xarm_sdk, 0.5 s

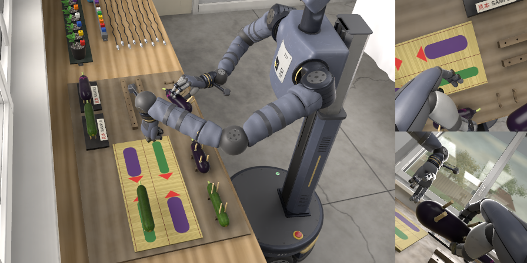R 495 -92 898, 76 36 -54, 47 27 84, 39, tips 15 19 124, 23 73 125, 6 73 125, -10 43 56, -22 41 51. L 567 100 920, -65 -49 -58, -57 -20 80, 80, tips 15 1 125, 23 -94 126, 7 -94 125, -10 -40 66, -21 -39 60. Base. Camera 653 1295 2042, -13 -71 -69, -99 12 6
right.set_servo_cartesian([494.9, -91.5, 897.7, 122.6, 2.1, 116.5])
right.set_gripper_position(348)
right.move_thumb(14.6, 18.6, 124.1)
right.move_index(23.5, 72.9, 125.0)
right.move_middle(6.3, 72.9, 124.7)
right.move_ring(-10.1, 43.3, 55.7)
right.move_little(-22.0, 41.4, 50.8)
left.set_servo_cartesian([566.9, 99.6, 920.2, 125.9, -8.5, -59.2])
left.set_gripper_position(708)
left.move_thumb(14.8, 0.7, 124.7)
left.move_index(23.3, -94.2, 125.7)
left.move_middle(6.8, -94.4, 125.4)
left.move_ring(-9.7, -40.5, 66.2)
left.move_little(-21.2, -38.6, 60.0)
base.move(0.0, 0.0, 0.0)

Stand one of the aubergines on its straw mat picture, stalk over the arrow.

right.set_servo_cartesian([506.1, -89.1, 913.6, 104.4, 4.4, 123.3])
right.set_gripper_position(215)
right.move_thumb(16.4, 38.2, 120.1)
right.move_index(22.5, 63.4, 123.2)
right.move_middle(6.0, 64.0, 122.1)
right.move_ring(-10.2, 43.5, 55.6)
right.move_little(-21.7, 41.4, 50.7)
left.set_servo_cartesian([549.4, 12.4, 924.3, 105.9, -5.0, -53.2])
left.set_gripper_position(709)
left.move_thumb(14.9, 1.4, 124.6)
left.move_index(23.3, -94.4, 125.7)
left.move_middle(6.8, -94.6, 125.4)
left.move_ring(-9.8, -40.2, 65.4)
left.move_little(-21.0, -38.6, 60.0)
